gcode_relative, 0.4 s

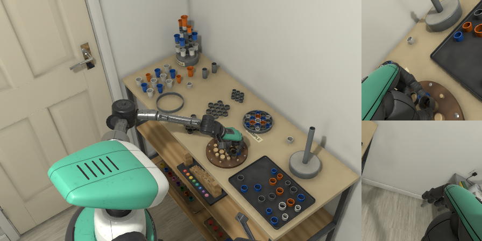R 454 -229 262, 0 0 -100, 100 0 0, 96, tips 15 -12 123, 21 106 124, 4 106 125, -13 107 122, -28 104 102. L 530 379 52, 3 -1 -100, -99 -10 -3, 12, tips 15 -28 125, 15 -64 126, 7 -45 65, -10 -41 58, -22 -41 53. Base. Camera 154 -680 1395, 11 69 -71, 97 -23 -8

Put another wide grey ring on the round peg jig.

T2 G91 G1 X0.4 Y0.2 Z-6.2 A0.0 B0.0 C0.0 S0.0
